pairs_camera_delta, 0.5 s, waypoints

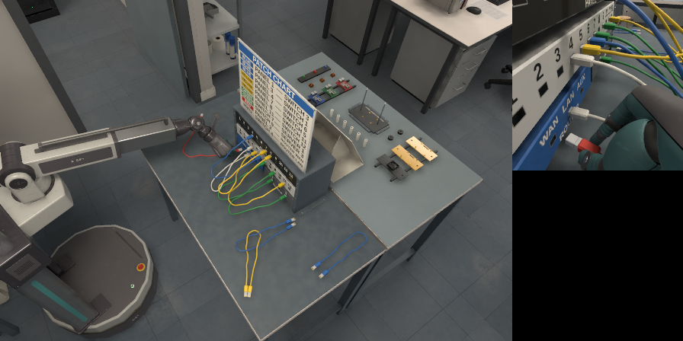R -102 -92 1731, 47 22 85, 52 72 -47, 0, tips 19 37 123, 16 61 122, 7 32 70, -8 29 64, -17 31 56. Base. Camera 1400, 0 -59 -80

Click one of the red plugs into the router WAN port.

position x=-1 y=-1 z=+1 thumb thumb_x=-1 thumb_y=+16 thumb_z=-6 index index_x=+2 index_y=-13 index_z=-3 middle middle_x=+0 middle_y=+0 middle_z=+1 ring ring_x=+0 ring_y=+0 ring_z=-1 little little_x=+0 little_y=+0 little_z=+1 | base forward=+0 left=+0 turn_left=+0.0
